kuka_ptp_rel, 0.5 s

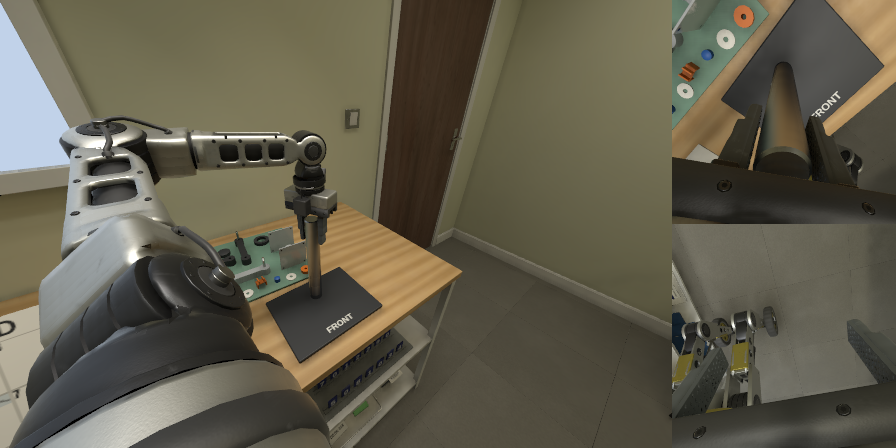R joints 155 81 -130 122 -69 106 -139, 308 -348 1078, 0 0 -100, 0 -100 0, 110. L joints 35 106 -35 109 103 -86 -142, 310 485 994, 0 0 -100, 48 -88 0, 40. Torso joints 396. Base. Head 55 30. Camera 93 75 1294, 50 71 -50, 82 -57 0

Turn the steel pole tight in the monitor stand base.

R: PTP_REL {A1 -0.15, A2 -0.31, A3 -0.06, A4 -0.03, A5 0.06, A6 -0.25, A7 0.11}
L: PTP_REL {A1 -5.42, A2 1.93, A3 3.06, A4 -0.36, A5 2.17, A6 2.45, A7 58.49}
L: GRIP(49.6)
